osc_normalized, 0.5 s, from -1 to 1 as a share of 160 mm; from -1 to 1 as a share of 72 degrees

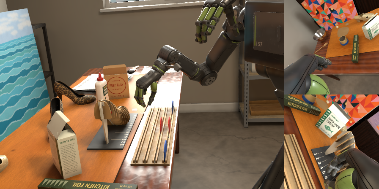R 485 -274 161, 9 -8 -99, 100 6 8, 13, tips 15 33 124, 23 61 125, 7 61 125, -10 40 66, -22 39 59. L 443 184 484, 0 0 -100, -100 0 0, 96, tips 15 12 123, 21 -106 124, 4 -106 125, -13 -107 122, -28 -104 102. Base. Camera 967 943 625, -34 -89 -31, -92 38 -8

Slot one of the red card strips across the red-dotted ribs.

[-0.530, 0.014, -0.302, 0.057, -0.008, -0.385, 0.73, 0.000, 0.000, 0.000, 0.000, 0.000, 0.000, 0.000, 0.000, 0.000, 0.000, 0.000, 0.000, 0.000, 0.000, 0.000, -0.001, 0.002, 0.000, 0.000, 0.000, 0.000, -1.00, 0.000, 0.000, 0.000, 0.000, 0.000, 0.000, 0.000, 0.000, 0.000, 0.000, 0.000, 0.000, 0.000, 0.000, 0.000, 0.000, 0.000, 0.000]
